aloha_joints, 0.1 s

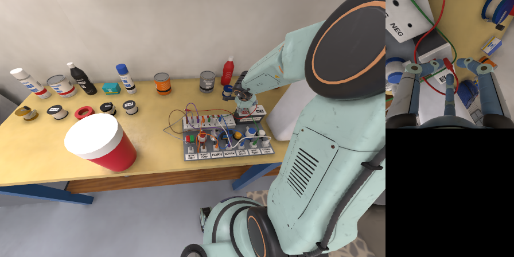R joints 3 17 117 122 -26 -88, 522 -122 138, 40 -40 -83, 58 -58 56, 32, tips 0 -22 147, 21 12 147, -22 13 148. Torso joints 317. Base. Head -5 55. Camera 41 204 639, 57 -5 -82, -9 -100 0
[0.054, 0.301, 2.039, 2.134, -0.453, -1.543, 0.22, 0.000, -0.022, 0.147, 0.021, 0.012, 0.147, -0.022, 0.013, 0.148, 0.317, 0.000, 0.000, 0.000, -0.086, 0.958]

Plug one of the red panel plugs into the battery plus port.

[0.040, 0.261, 2.043, 2.193, -0.484, -1.605, 0.21, 0.000, -0.022, 0.147, 0.020, 0.011, 0.147, -0.021, 0.012, 0.147, 0.317, 0.000, 0.000, 0.000, -0.086, 0.958]
